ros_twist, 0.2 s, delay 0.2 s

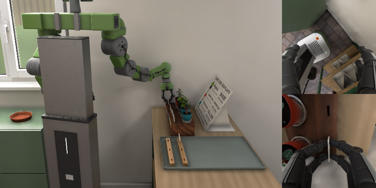R 615 -410 71, 4 -12 -99, -26 96 -12, 2, tips 19 -9 146, 18 9 146, -18 9 147, -18 -9 147. L 340 150 117, 0 0 -100, 87 -49 0, 126, tips 18 74 147, 18 -74 147, -18 -74 147, -18 74 147. Base. Camera -1424 -780 797, 91 26 -31, 27 -96 -1

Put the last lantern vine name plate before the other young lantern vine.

right_twist: {linear: {x: -0.011, y: 0.011, z: 0.123}, angular: {x: -0.02, y: -0.03, z: 0.00}}
right_gripper: {position: 0.008}
right_thumb: {thumb_x: 0.000, thumb_y: -0.002, thumb_z: 0.005}
right_index: {index_x: 0.000, index_y: 0.007, index_z: 0.002}
right_middle: {middle_x: 0.000, middle_y: 0.007, middle_z: -0.003}
right_ring: {ring_x: 0.000, ring_y: -0.006, ring_z: 0.002}
left_twist: {linear: {x: 0.000, y: 0.000, z: 0.000}, angular: {x: 0.00, y: 0.00, z: 0.00}}
left_gripper: {position: 0.126}
left_thumb: {thumb_x: 0.000, thumb_y: 0.000, thumb_z: 0.000}
left_index: {index_x: 0.000, index_y: 0.000, index_z: 0.000}
left_middle: {middle_x: 0.000, middle_y: 0.000, middle_z: 0.000}
left_ring: {ring_x: 0.000, ring_y: 0.000, ring_z: 0.000}
cmd_vel: {linear: {x: 0.000, y: 0.000}, angular: {z: 0.00}}
